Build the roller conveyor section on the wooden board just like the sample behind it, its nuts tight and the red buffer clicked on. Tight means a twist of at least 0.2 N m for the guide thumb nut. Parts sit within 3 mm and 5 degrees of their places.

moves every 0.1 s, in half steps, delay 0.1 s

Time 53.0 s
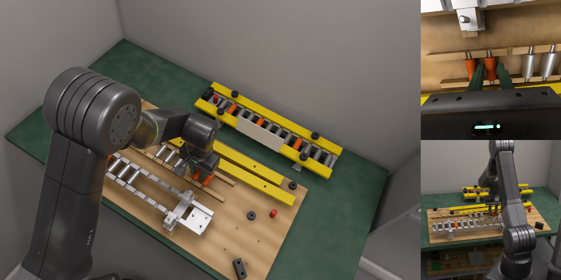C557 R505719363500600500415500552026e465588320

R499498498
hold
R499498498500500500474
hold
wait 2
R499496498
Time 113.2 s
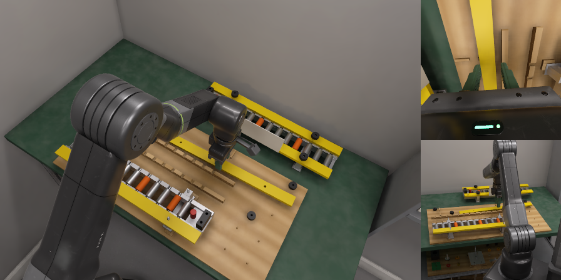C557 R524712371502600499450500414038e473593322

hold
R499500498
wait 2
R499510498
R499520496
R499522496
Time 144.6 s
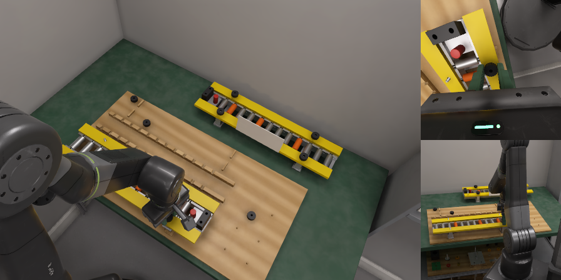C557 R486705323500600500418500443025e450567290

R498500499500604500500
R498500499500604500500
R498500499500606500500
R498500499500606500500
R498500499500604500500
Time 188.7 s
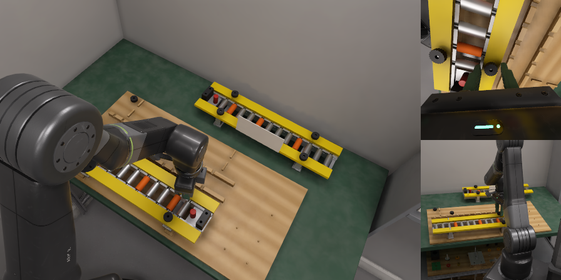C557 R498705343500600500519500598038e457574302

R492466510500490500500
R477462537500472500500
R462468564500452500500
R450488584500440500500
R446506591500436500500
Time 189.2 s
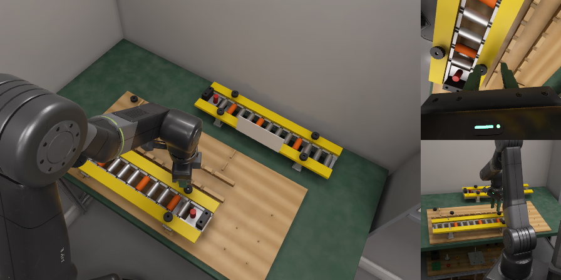C557 R492697354500600500492500600038e452573304

R447516593500436500500
R447516593500438500500
R447516593501438502500
R446516591502436501500
R446516591502436499500
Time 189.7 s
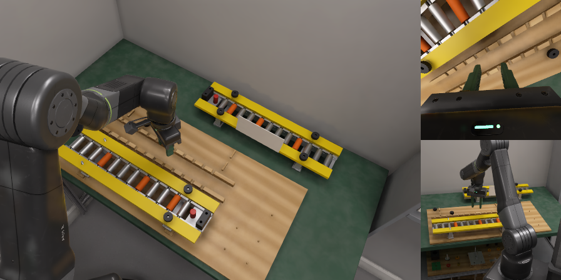C557 R477702380500600499436501577038e446582320

R446516591502438499500
R448518591502438501500
R450520584501440502500
R459526569500448500500
R469532552502460499500
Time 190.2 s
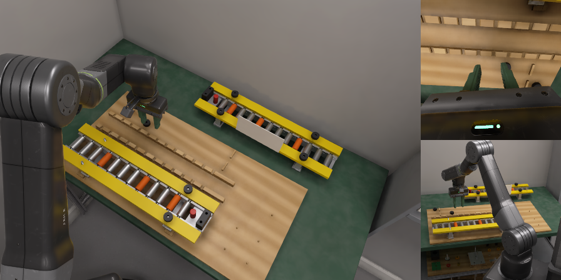C557 R465706402500600499406500534038e440592332

R481530530502476499500
R491524513502488499500
R497512503
hold
R499498498
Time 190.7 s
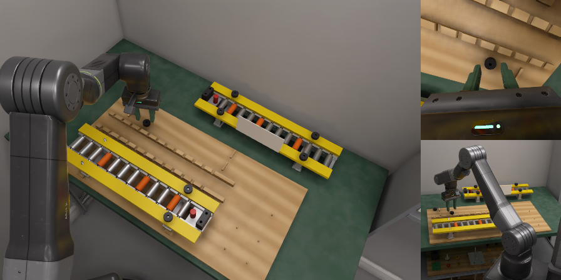C557 R460714410501600500401501513038e438599339

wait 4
R501498496
hold
hold
hold
R499512498
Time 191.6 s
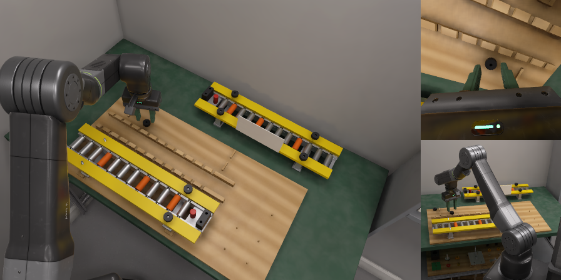C557 R460714410501600500401501513038e438599339

R499526498
R499528498
R499522498
R499512498
hold
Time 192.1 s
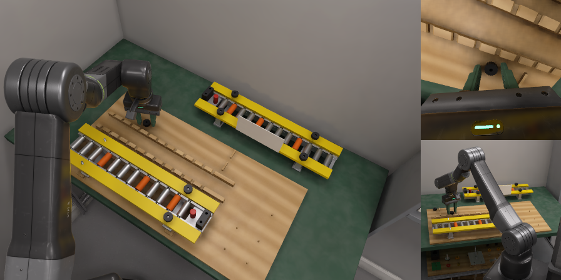C557 R460720410501600500401501513038e438602341

hold
R498498499500500500463
hold
hold
hold
R499494498
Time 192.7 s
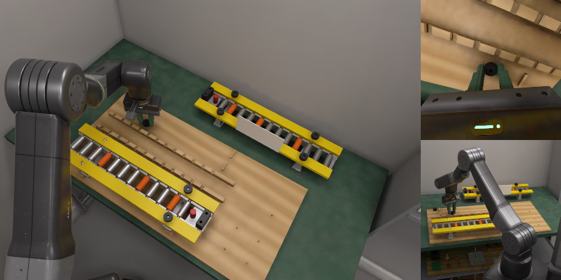C557 R460720410500600500401500513025e438603341

R499482496500498500500
R496470495500494500500
R492462492500484500500
R487460489500472500500
R481460484500468500500
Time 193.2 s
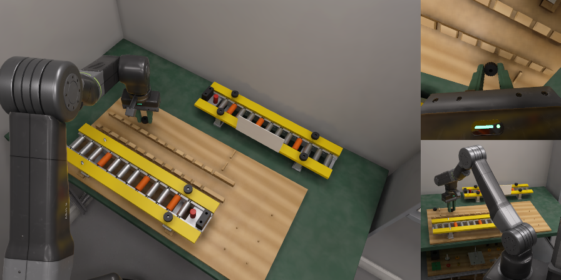C557 R459713409500600500400500501025e437598338

R475464478500466500500
R472466474500466500500
R470472473498466501500
R467476472498466501500
R465480470500466500500
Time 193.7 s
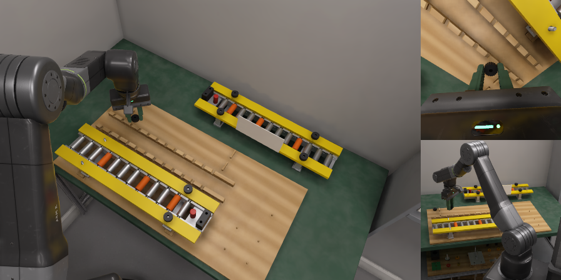C557 R451705403500600500405500469025e434590331

R465482470500466500500
R465484470500464500500
R464484468500464500500
R466484468500466500500
R465484470501466502500
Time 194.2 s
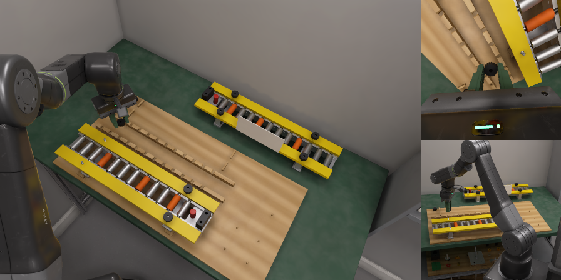C557 R442700395500600500420500440025e429584323

R465486470501466502500
R465488470500466500500
R467490470500468500500
R470492473500474500500
R475498478500480500500
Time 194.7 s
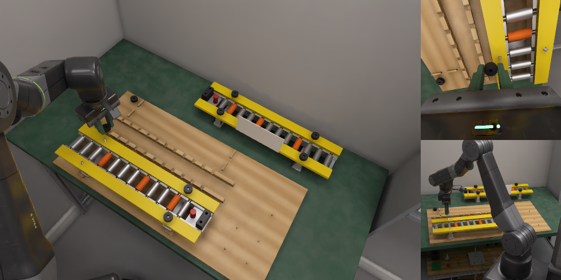C557 R433698387500600500442500419025e425579317

R483506484500486500500
R489510489500492500500
R494508491
hold
hold
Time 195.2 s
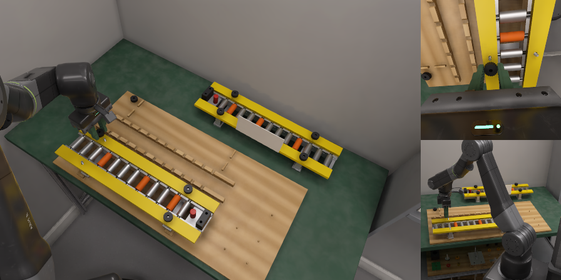C557 R430700385500600500448500415025e423579316

hold
R507500496
R514504492
R512510491
R507516494
R503516495
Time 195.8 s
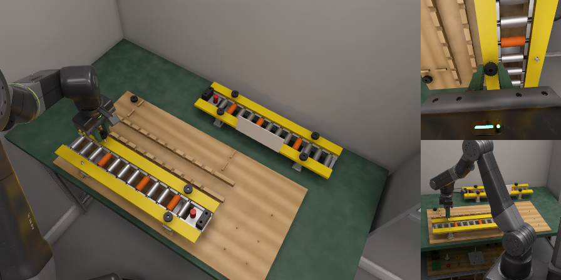C557 R432701383500600500448500415025e424579316

R501512498
R499508498
R499506498
hold
R499498498
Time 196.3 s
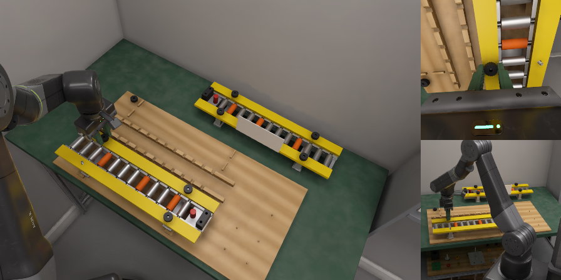C557 R433704383500600500448500415025e424580318

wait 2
R499498498500528500500
R499498498500562500500
R499498498500586500500
R499498498500600500500
R499498498500606500500
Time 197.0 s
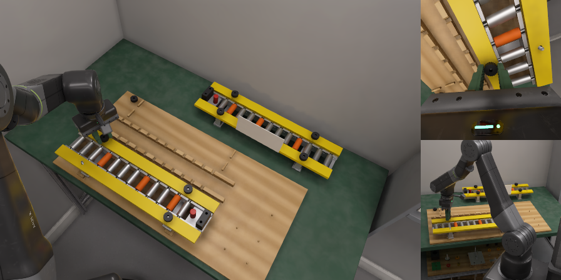C557 R433704383500600500413500450025e424580318

R499498498500606500500
R499498498500608500500
R499498498500608500500
R499498498500608500500
R498498499500608500500
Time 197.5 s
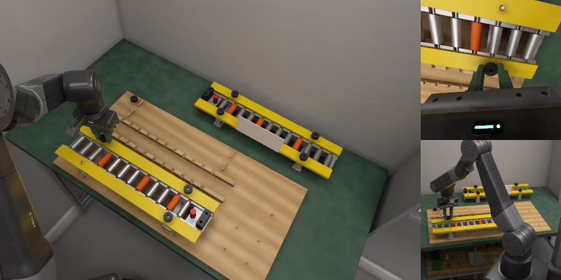C557 R433704383500600500412500547025e424580318

R498498499500608500500
R498498499500608500500
R498498499500608500500
R498498499500608500500
R498498499500608500500
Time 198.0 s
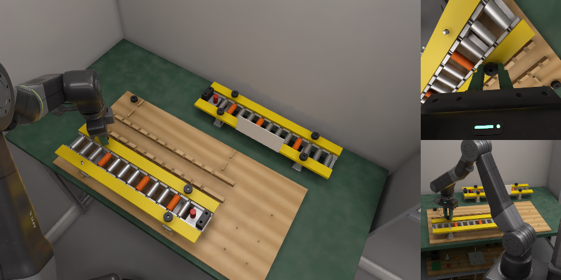C557 R433704383500600500484500599025e424580318

R498498499500608500500
R498498499500608500500
R498498499500604500500
R498498501500592500500
R498496501500574500500
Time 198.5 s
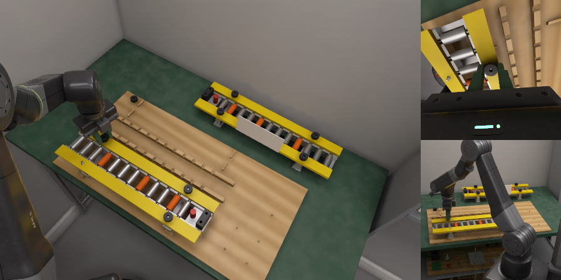C557 R433704383500600500581500559025e424580319

R498496501500542500500
hold
hold
R499498498500500500500
hold
hold
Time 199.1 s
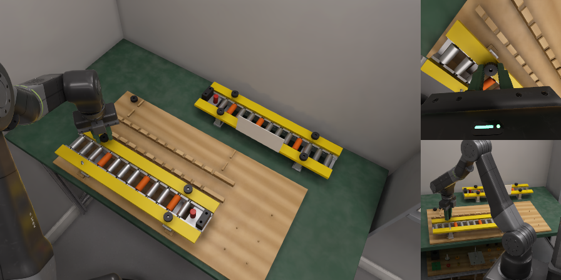C557 R433704383500600499594500535025e424580319

hold
R499498498500500500510
R499498498500500500508
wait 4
R499500498500498500500
R499498498502476499500
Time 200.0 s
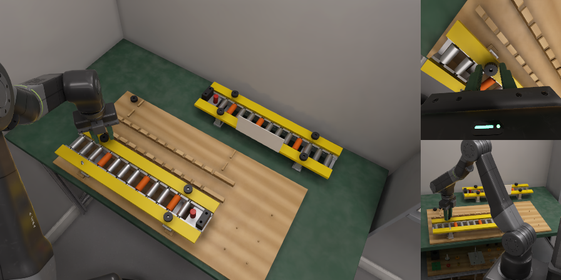C557 R433704383500600499593500536033e424580319

R498498501502448499500
R500498500500422500500
R499498498500406500500
R499498498500398500500
R499498498500396500500
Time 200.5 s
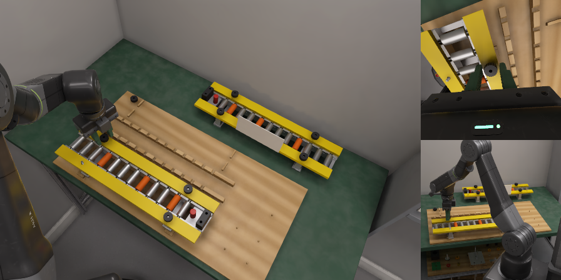C557 R433704383500600500554500584033e424580318

R499498498500396500500
R499498498500396500500
R499498498500396500500
R499500498500396500500
R501500498500394500500
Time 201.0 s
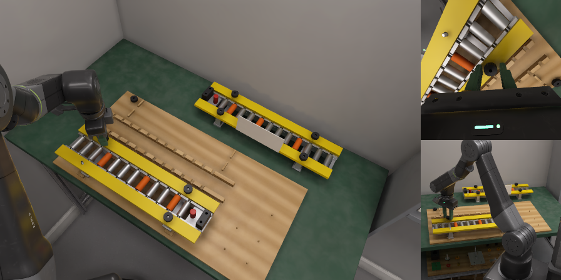C557 R432704383500600500459500591033e424580318

R501498498500394500500
R499498498500396500500
R499498498500396500500
R499498498500396500500
R499498498500396500500
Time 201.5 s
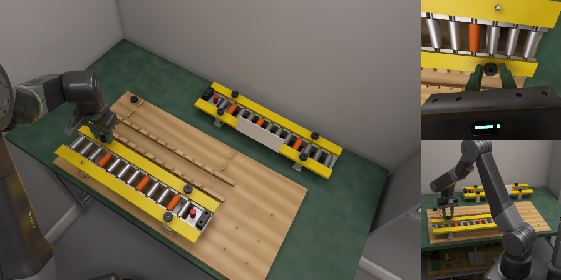C557 R433704383500600500403500525033e424580318

R499500498500396500500
R499500498500396500500
R499498498500396500500
R499498498500396500500
R499498498500396500500
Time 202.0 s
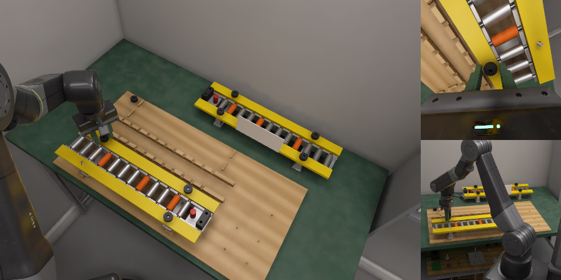C557 R432704383499600500433500426033e424580318

R499498498502396499500
R501498498502396499500
R501498498500396500500
R500500500500396500500
R499500498500396500500
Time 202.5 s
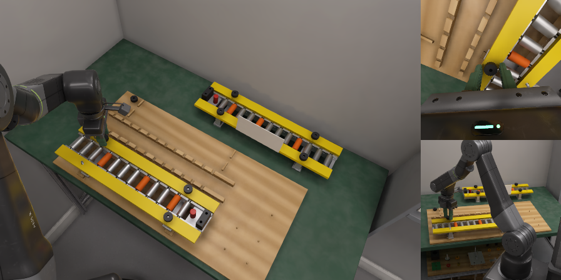C557 R433704383500600500525500403033e424580318

R499498498500396500500
R499498498500396500500
R499498498502408499500
R499498498502424499500
R499498498500454500500
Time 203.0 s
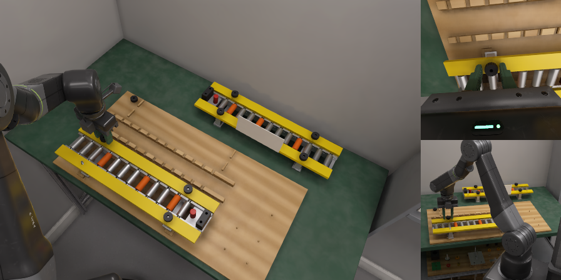C557 R433704383500600500592500461033e424580318

R499500498500482500500
hold
hold
R499498498500502500467
hold
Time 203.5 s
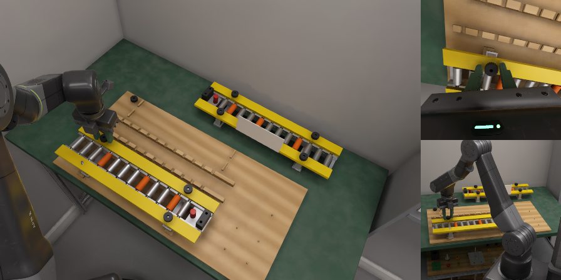C557 R433704383500600500597500475033e424580318

hold
hold
hold
R499498498500522500500
R499498498500552500500
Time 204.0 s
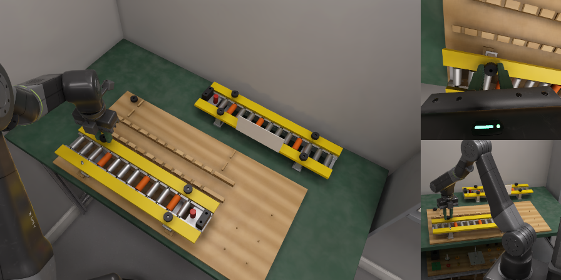C557 R433704383500600500595500468025e424580318

R499498498500578500500
R499498498500594500500
R499498498500602500500
R499498498500604500500
R499498498500604500500
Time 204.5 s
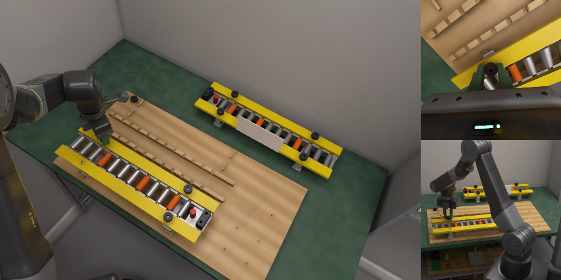C557 R433704383500600500546500411025e424580318

R499498498500604500500
R499498498500606500500
R499498498500606500500
R499498498500604500500
R499498498500604500500
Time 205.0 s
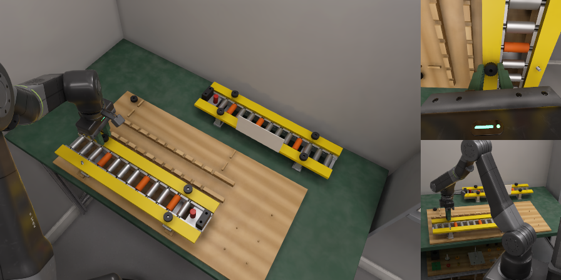C557 R433704383500600500442500418025e424580318

R499498498500604500500
R499498498500604500500
R500498500500604500500
R500498500500604500500
R500498500499604498500
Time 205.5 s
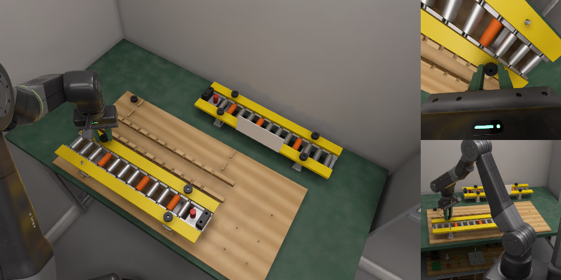C557 R433704383500600500400500503025e424580318

R499500498499606498500
R499500498500606500500
R499500498500604500500
R499500498500604500500
R499500498500604500500
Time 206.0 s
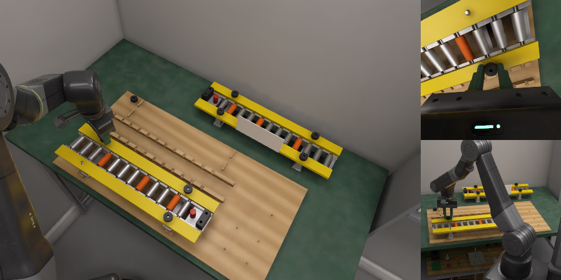C557 R433704383500600500448500585025e424580318

R499500498500604500500
R499500498500604500500
R499500498500606500500
R499500498500606500500
R499500498500604500500
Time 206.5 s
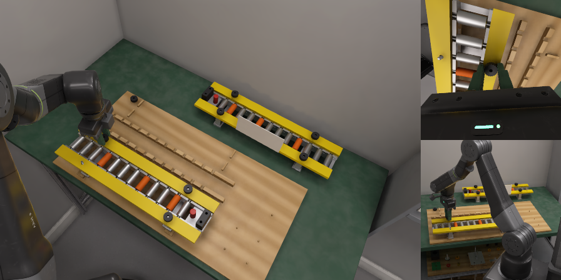C557 R433705383500600500543500590025e424580318

R499500498500602500500
R499500498500592500500
R499500498500576500500
R499500498500546500500
R499500498500518500500
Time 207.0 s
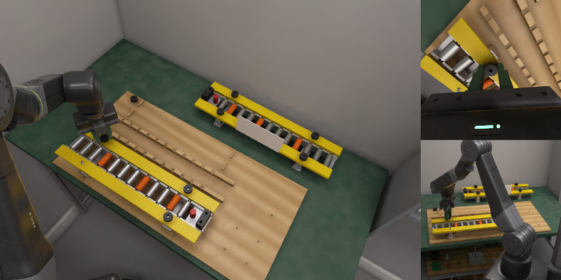C557 R433705383500600500593500537025e424580318

hold
hold
R499500498500500500510
R499500498500500500508
hold
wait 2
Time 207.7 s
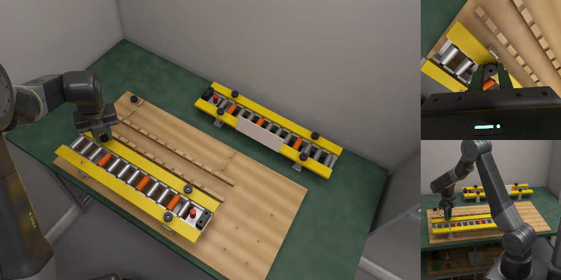C557 R433705383500600500594500535035e424580318

hold
R499496498500488500500
R499498498500462500500
R499498498500436500500
R499498498500414500500
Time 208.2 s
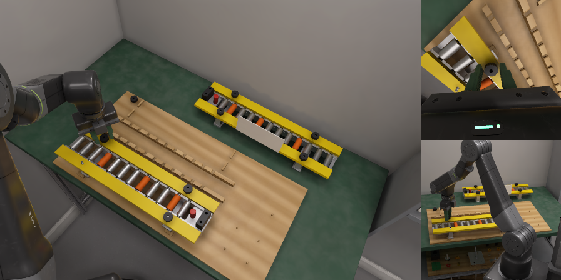C557 R433705383500600500585500553033e424580318

R500498500500400500500
R499500498500396500500
R499500498500396500500
R499498498500396500500
R501498498500396500500
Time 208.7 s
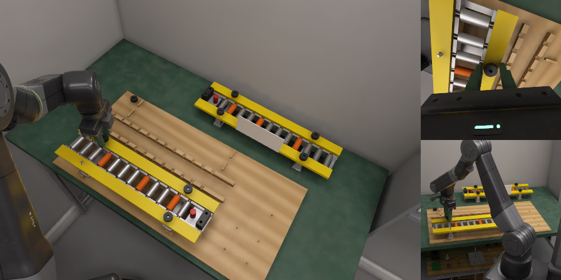C557 R432705383500600500507500600033e424580319

R501498498500396500500
R499498498500396500500
R499498498500396500500
R499498498500396500500
R499500498500396500500
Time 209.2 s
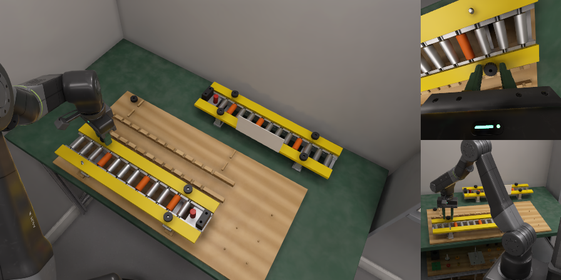C557 R433705383500600500415500553033e424580318

R499500498500396500500
R499498498500396500500
R499498498500396500500
R499498498500396500500
R499500498500394500500
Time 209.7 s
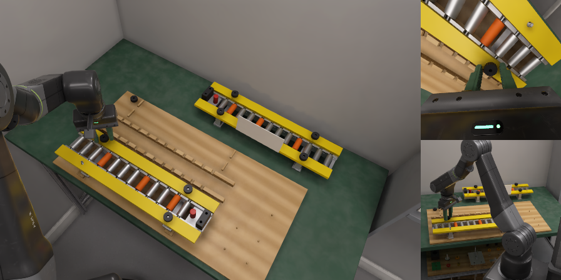C557 R432705383500600500405500468033e424580318

R499498498500394500500
R501498498500396500500
R501498498500396500500
R499500498500396500500
R499498498500396500500
